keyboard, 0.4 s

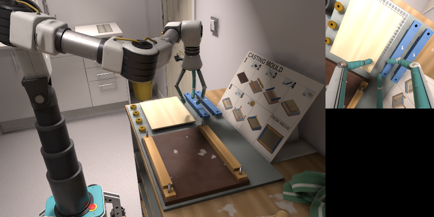R 95 514 1041, -2 100 0, 96 2 27, 52, tips 0 -32 200, 28 17 199, -28 16 199. Base. Camera 1459, -3 47 88, 100 6 0

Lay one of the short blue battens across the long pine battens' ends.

> d24 f19 w58 l1 x1
